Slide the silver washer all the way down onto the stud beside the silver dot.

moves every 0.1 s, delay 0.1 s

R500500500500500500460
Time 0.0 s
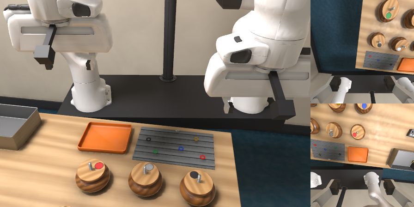C537 R454566369500600500400500501080e429504486 L550576345500600500400500500080e599505453

R503502501498501500460
R506506503496501500460
R514513508495501501500
R523521512494502501460
R531527515494502500479
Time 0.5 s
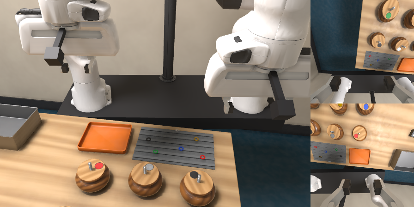C537 R460571372499600493400499503023e429504491 L550576345500600500400500500080e599505453

R534530517494501500500
R536532518494501501500
R537533519494502501500
R537533519494502500500
R536533519493501500500
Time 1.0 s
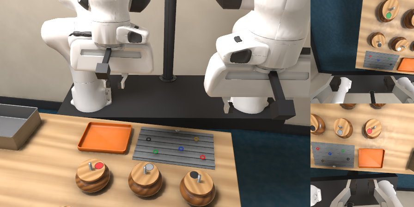C537 R477587381497599484400499507020e431505494 L550576345500600500400500500080e599505453

R537533519493501500500
R537533519494501500500
R537533518494501500500
R537533518494501500500
R537533519494501500500
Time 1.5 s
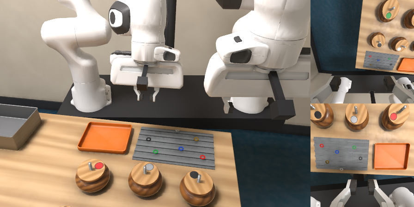C537 R499606392496596471401498510020e437505490 L550576345500600500400500500080e599505453

R536534519494501500500
R534533516495501500500
R530532513495501500500
R525532511496501500500
R518527506497500499500
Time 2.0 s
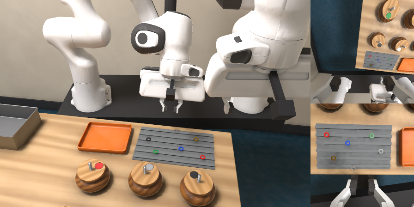C537 R516624401492592462401497514020e447505473 L550576345500600500400500500080e599505453

R512517499497500498500e480503434
R508514495497500498500e480508439
R506519496497500499500
R504518496e500510469
R501513496e507506488
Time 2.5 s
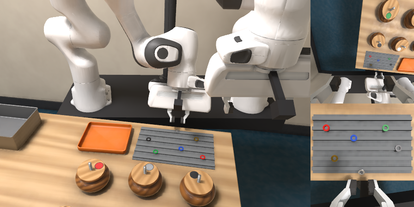C537 R520633400494590458401500515020e441508447 L550576344500600500400500500080e599505453

R500507497500500500500e507502498
Re503500501
R500500499
hold
hold
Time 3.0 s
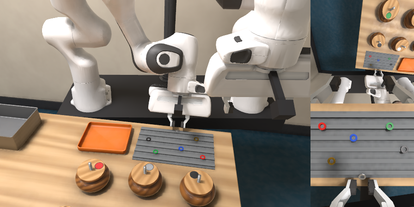C537 R520636399494590458401500515020e443510444 L550576345500600500400500500080e599505453

hold
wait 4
R500503499e502501499
R500505497501500500500e505502498
R500506497e505502499
R500504498e505501501
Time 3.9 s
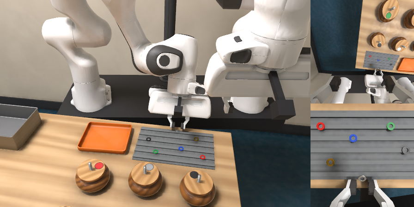C537 R520637397493591458401500515020e445510443 L550576345500600500400500500080e599505453

R500503500e504500502
Re502500502
R499501500
R499501499
hold
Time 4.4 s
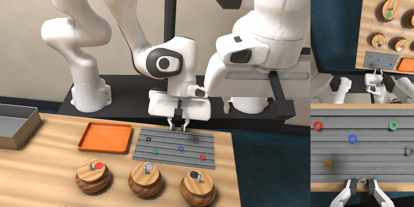C537 R520639397494591458401500515020e446511443 L550576345500600500400500500080e599505453

hold
hold
R500501500500500500495
hold
hold
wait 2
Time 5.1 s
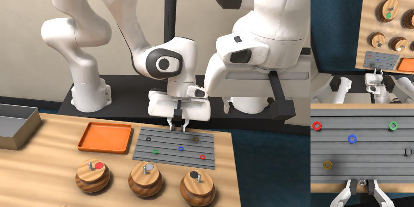C537 R520639397494591458401500515015e446511443 L550576345500600500400500500080e599505453

hold
hold
hold
R500500500500500500495
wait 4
R500500500500500500505
hold
hold
R500498499
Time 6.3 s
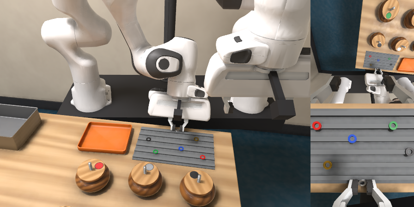C537 R520639397494591458401500515015e446511443 L550576345500600500400500500080e599505453

R500494498501500500500
R500490498503500500500
R498487497506500500500
R494482490507501500500
R490475479507501500500
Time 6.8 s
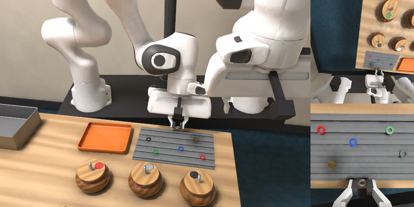C537 R519633395493593465401498515015e444508449 L550576345500600500400500500080e599505453

R486471471507501499500
R483471466507501499500
R481473462507500500500
R481478460507500501500
R479486458507501500500
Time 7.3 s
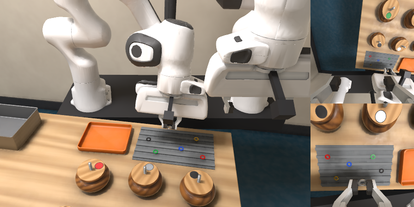C537 R510618376494597478401497515015e441506455 L550576345500600500400500500080e599505453

R478493457507501500500
R477497455507501500500
R479500456507501500500
R480504460507501500500
R483507466506500500500
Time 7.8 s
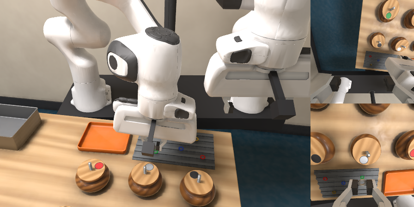C537 R499616354493599491401495516015e436510442 L550576345500600500400500500080e599505453

R489508478503500500500
R495509490
R500506498
R500502499
hold
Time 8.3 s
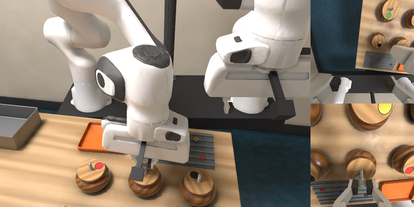C537 R495620346493600496401494515015e433514432 L550576344500600500400500500080e599505453

R500500500
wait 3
R501502500
R501504500
R500504500
R500503501
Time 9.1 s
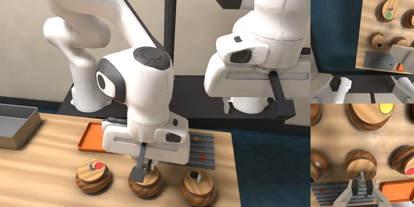C537 R495621346493600496401494515015e434515431 L550576345500600500400500500080e599505453

R500502501
R500502500
R500503500
R500505500
R500506500501500498500
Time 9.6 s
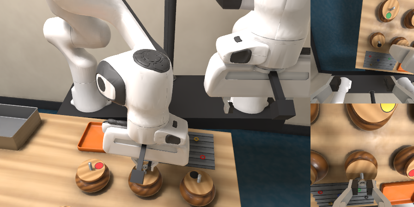C537 R495623346493600496401494515015e433515430 L550576345500600500400500500080e599505453

R500507500502500496500
R500508500503500495500
R500508500503500496500
R500506500
R500505500501500499500
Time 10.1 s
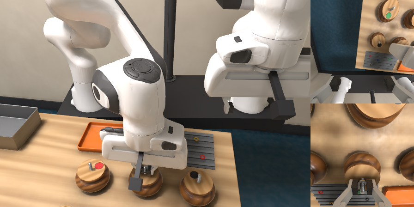C537 R495627346500600500401500515015e432517428 L550576345500600500400500500080e599505453

hold
R500502500500500500510
hold
hold
hold
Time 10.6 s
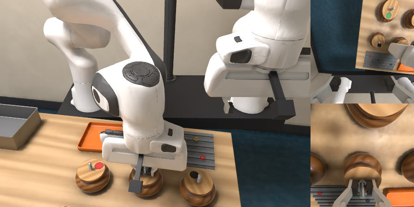C537 R495628346500600500401500515015e432517427 L550576345500600500400500500080e599505453

hold
hold
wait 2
R500493500
R500484500
R500470500
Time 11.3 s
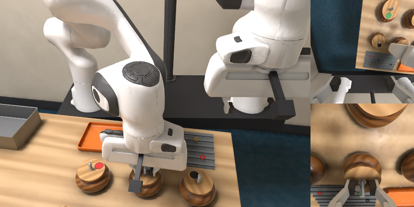C537 R495627346500600500401500515025e432517427 L550576344500600500400500500080e599505453

R500459500
R500453500
R500455500
R500466500
R500479499
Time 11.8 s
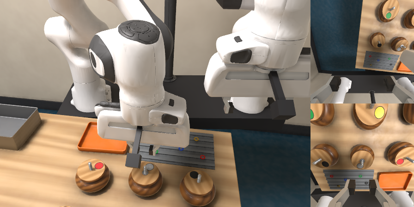C537 R496604346500600499401500515025e434510440 L550576345500600500400500500080e599505453

R499491499
hold
hold
hold
hold
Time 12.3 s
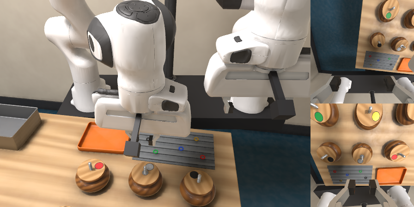C537 R495600346500600500401500515025e434509441 L550576345500600500400500500080e599505453

hold
hold
hold
hold
hold
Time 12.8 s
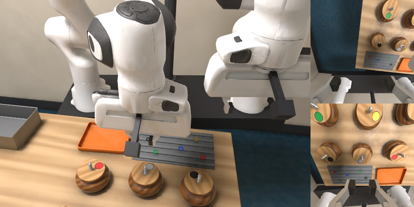C537 R495600346500600500401500515025e434510441 L550576345500600500400500500080e599505453

hold
hold
hold
hold
hold
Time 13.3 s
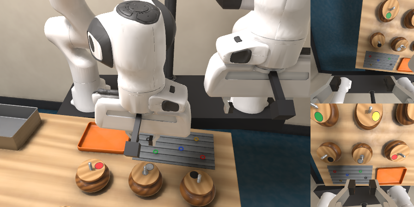C537 R495600346500600500401500515025e434510441 L550576345500600500400500500080e599505453

done
